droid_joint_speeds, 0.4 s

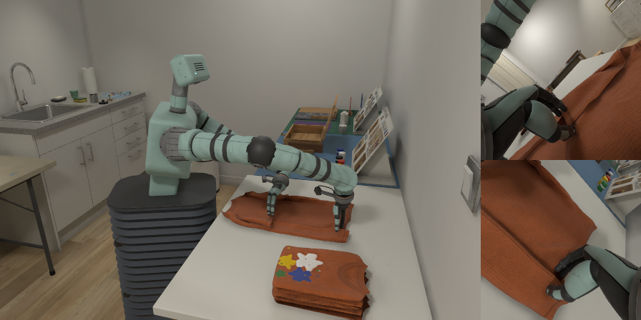R joints 95 63 -108 62 -66 63 105, 602 -355 29, -16 -30 -94, 45 83 -34, 26, tips 12 20 104, 18 59 105, 3 59 105. L joints 68 6 -57 69 120 -62 -46, 398 -219 28, -17 -42 -89, 34 83 -45, 26, tips 13 -20 104, 18 -58 106, 3 -59 105. Torso joints 192. Base. Camera 197 -1399 690, 7 93 -35, 100 -9 -3

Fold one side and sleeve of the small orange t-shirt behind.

[-0.03, 0.03, 0.01, 0.00, 0.01, -0.01, -0.04, 0.68, 0.000, 0.000, 0.000, 0.000, 0.000, 0.000, 0.000, 0.000, 0.000, -0.01, -0.06, 0.00, -0.06, -0.01, 0.01, -0.04, 0.67, 0.000, 0.000, 0.000, 0.000, 0.000, 0.000, 0.000, 0.000, 0.000, 0.000, 0.000, 0.000, 0.000]
